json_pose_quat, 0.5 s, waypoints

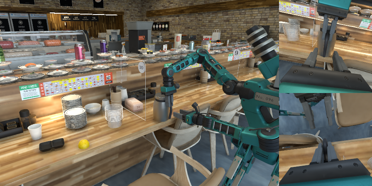R 309 -485 858, 0 13 -99, 100 4 0, 17. L 304 -410 822, 5 -99 -9, -100 -5 0, 50. Camera 1142 335 1325, -56 -77 -32, -81 59 -1
{"right": {"position": [0.309, -0.485, 0.858], "rotation": [0.047, -0.690, -0.721, -0.048], "gripper": 0.017}, "left": {"position": [0.304, -0.410, 0.822], "rotation": [0.465, 0.534, -0.508, 0.490], "gripper": 0.050}}

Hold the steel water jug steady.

{"right": {"position": [0.308, -0.456, 0.858], "rotation": [0.050, -0.686, -0.724, -0.048], "gripper": 0.000}, "left": {"position": [0.304, -0.411, 0.822]}}
